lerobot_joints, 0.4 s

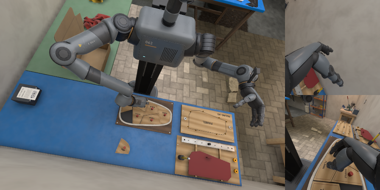R joints 80 62 -111 132 108 -21 -24, 288 -32 96, -38 5 -92, 6 100 4, 29, tips 17 24 124, 26 69 124, 6 69 125, -13 40 66. L joints -27 20 60 136 -102 52 -117, 393 426 461, 85 -52 -11, -52 -85 2, 96, tips 17 13 122, 29 -106 123, 6 -107 125, -18 -107 121. Torso joints 770. Base. Camera 625 -86 992, -39 6 -92, -16 98 13
{"right_j1.pos": 79.8, "right_j2.pos": 61.8, "right_j3.pos": -110.9, "right_j4.pos": 131.9, "right_j5.pos": 108.5, "right_j6.pos": -20.5, "right_j7.pos": -23.9, "right_grip.pos": 30, "right_thumb_x.pos": 17.0, "right_thumb_y.pos": 24.0, "right_thumb_z.pos": 123.8, "right_index_x.pos": 25.6, "right_index_y.pos": 69.2, "right_index_z.pos": 124.4, "right_middle_x.pos": 5.6, "right_middle_y.pos": 69.4, "right_middle_z.pos": 124.7, "right_ring_x.pos": -13.1, "right_ring_y.pos": 40.3, "right_ring_z.pos": 66.0, "left_j1.pos": -26.8, "left_j2.pos": 19.6, "left_j3.pos": 59.8, "left_j4.pos": 136.4, "left_j5.pos": -101.7, "left_j6.pos": 52.0, "left_j7.pos": -117.2, "left_grip.pos": 100, "left_thumb_x.pos": 16.9, "left_thumb_y.pos": 12.6, "left_thumb_z.pos": 122.0, "left_index_x.pos": 29.1, "left_index_y.pos": -106.0, "left_index_z.pos": 123.5, "left_middle_x.pos": 5.6, "left_middle_y.pos": -106.9, "left_middle_z.pos": 124.6, "left_ring_x.pos": -18.0, "left_ring_y.pos": -107.0, "left_ring_z.pos": 121.0, "t1.pos": 769.8, "forward.pos": 0.0, "left.pos": 0.0, "turn_left.pos": 0.0}

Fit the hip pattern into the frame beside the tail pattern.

{"right_j1.pos": 80.7, "right_j2.pos": 63.1, "right_j3.pos": -110.0, "right_j4.pos": 133.2, "right_j5.pos": 109.5, "right_j6.pos": -21.7, "right_j7.pos": -23.6, "right_grip.pos": 30, "right_thumb_x.pos": 17.0, "right_thumb_y.pos": 23.8, "right_thumb_z.pos": 123.9, "right_index_x.pos": 25.9, "right_index_y.pos": 69.3, "right_index_z.pos": 124.4, "right_middle_x.pos": 5.6, "right_middle_y.pos": 68.9, "right_middle_z.pos": 124.7, "right_ring_x.pos": -13.1, "right_ring_y.pos": 40.3, "right_ring_z.pos": 66.5, "left_j1.pos": -26.8, "left_j2.pos": 19.6, "left_j3.pos": 59.9, "left_j4.pos": 136.5, "left_j5.pos": -101.7, "left_j6.pos": 52.0, "left_j7.pos": -117.1, "left_grip.pos": 100, "left_thumb_x.pos": 16.8, "left_thumb_y.pos": 12.6, "left_thumb_z.pos": 122.0, "left_index_x.pos": 29.1, "left_index_y.pos": -105.9, "left_index_z.pos": 123.5, "left_middle_x.pos": 5.6, "left_middle_y.pos": -106.9, "left_middle_z.pos": 124.6, "left_ring_x.pos": -18.0, "left_ring_y.pos": -107.0, "left_ring_z.pos": 121.0, "t1.pos": 769.6, "forward.pos": 0.0, "left.pos": 0.0, "turn_left.pos": 0.0}
